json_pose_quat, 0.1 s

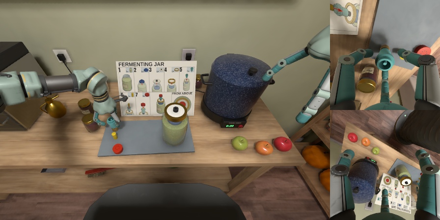R 356 -318 407, 0 0 -100, 0 100 0, 142, tips 0 -82 147, 71 41 147, -71 41 147. L 541 257 84, 0 0 -100, -61 -79 0, 63, tips 0 41 146, 34 -20 146, -33 -19 146. Base. Camera 107 -1 619, 69 0 -73, -1 -100 0
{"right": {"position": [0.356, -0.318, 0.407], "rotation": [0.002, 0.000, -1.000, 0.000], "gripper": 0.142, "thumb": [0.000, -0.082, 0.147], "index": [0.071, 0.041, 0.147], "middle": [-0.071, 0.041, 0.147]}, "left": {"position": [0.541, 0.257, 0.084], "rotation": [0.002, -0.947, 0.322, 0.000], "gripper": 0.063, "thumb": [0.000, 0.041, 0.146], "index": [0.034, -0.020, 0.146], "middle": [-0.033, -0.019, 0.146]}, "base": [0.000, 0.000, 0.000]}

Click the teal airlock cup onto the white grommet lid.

{"left": {"position": [0.541, 0.257, 0.066], "rotation": [0.001, -0.947, 0.322, -0.001], "gripper": 0.050, "thumb": [0.000, 0.031, 0.146], "index": [0.030, -0.018, 0.146], "middle": [-0.029, -0.017, 0.146]}}
